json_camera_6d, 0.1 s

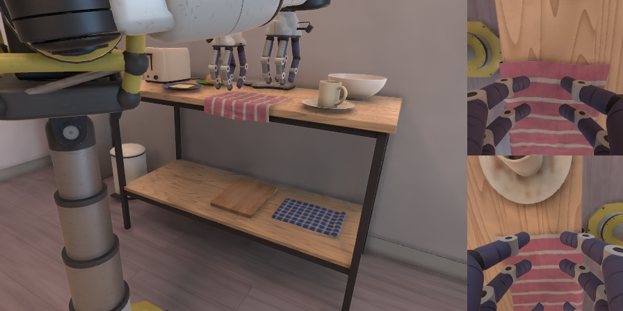R 186 -312 1200, -1 93 37, -55 30 -78, 54, tips 30 -40 234, 29 40 234, -29 40 235, -29 -40 235. L -21 -316 1316, -1 94 35, 50 -30 81, 55, tips 29 40 235, 29 -40 235, -29 -41 234, -29 40 235. Camera 1140, 3 -93 -36
{"right": {"position": [0.186, -0.312, 1.200], "rotation": [0.834, 0.214, -0.509, -0.552, 0.303, -0.777], "gripper": 0.054, "thumb": [0.030, -0.040, 0.234], "index": [0.029, 0.040, 0.234], "middle": [-0.029, 0.040, 0.235], "ring": [-0.029, -0.040, 0.235]}, "left": {"position": [-0.021, -0.316, 1.316], "rotation": [-0.865, -0.184, 0.466, 0.501, -0.300, 0.812], "gripper": 0.055, "thumb": [0.029, 0.040, 0.235], "index": [0.029, -0.040, 0.235], "middle": [-0.029, -0.041, 0.234], "ring": [-0.029, 0.040, 0.235]}}

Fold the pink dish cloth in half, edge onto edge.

{"right": {"position": [0.163, -0.295, 1.216], "rotation": [0.852, 0.212, -0.478, -0.523, 0.297, -0.799], "gripper": 0.054, "thumb": [0.030, -0.041, 0.234], "index": [0.029, 0.040, 0.235], "middle": [-0.029, 0.041, 0.235], "ring": [-0.029, -0.040, 0.235]}, "left": {"position": [-0.024, -0.317, 1.319], "rotation": [-0.867, -0.197, 0.457, 0.497, -0.302, 0.814], "gripper": 0.055, "thumb": [0.029, 0.040, 0.235], "index": [0.029, -0.040, 0.235], "middle": [-0.029, -0.040, 0.234], "ring": [-0.029, 0.040, 0.235]}}
